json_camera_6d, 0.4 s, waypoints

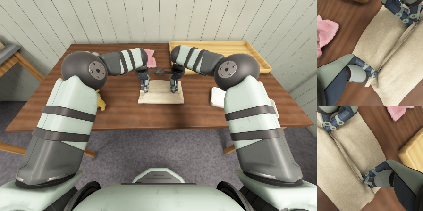R 84 -84 672, 5 91 42, -9 -41 91, 0, tips 12 36 105, 19 43 106, 4 43 106, -10 38 103. L -73 -82 674, -6 91 41, -9 40 -91, 0, tips 11 -40 103, 18 -39 105, 4 -42 106, -11 -38 102. Base. Head 0 55. Camera 524, 0 -57 -82
{"right": {"position": [0.084, -0.084, 0.672], "rotation": [-0.995, 0.081, -0.062, -0.089, -0.410, 0.908], "gripper": 0.000, "thumb": [0.012, 0.036, 0.105], "index": [0.019, 0.043, 0.106], "middle": [0.004, 0.043, 0.106], "ring": [-0.010, 0.038, 0.103]}, "left": {"position": [-0.073, -0.082, 0.674], "rotation": [0.994, 0.092, -0.063, -0.094, 0.404, -0.910], "gripper": 0.000, "thumb": [0.011, -0.040, 0.103], "index": [0.018, -0.039, 0.105], "middle": [0.004, -0.042, 0.106], "ring": [-0.011, -0.038, 0.102]}, "base": [0.000, 0.000, 0.000], "head": [0.001, 0.961]}

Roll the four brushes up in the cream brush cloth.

{"right": {"position": [0.084, -0.081, 0.670], "rotation": [-0.995, 0.082, -0.061, -0.089, -0.397, 0.914], "gripper": 0.000, "thumb": [0.017, 0.066, 0.089], "index": [0.015, 0.024, 0.097], "middle": [0.004, 0.032, 0.100], "ring": [-0.010, 0.038, 0.103]}, "left": {"position": [-0.073, -0.079, 0.672], "rotation": [0.993, 0.102, -0.061, -0.096, 0.393, -0.914], "gripper": 0.000, "thumb": [0.016, -0.065, 0.090], "index": [0.015, -0.023, 0.096], "middle": [0.004, -0.032, 0.100], "ring": [-0.011, -0.038, 0.102]}, "base": [0.000, 0.000, 0.000], "head": [0.000, 0.961]}
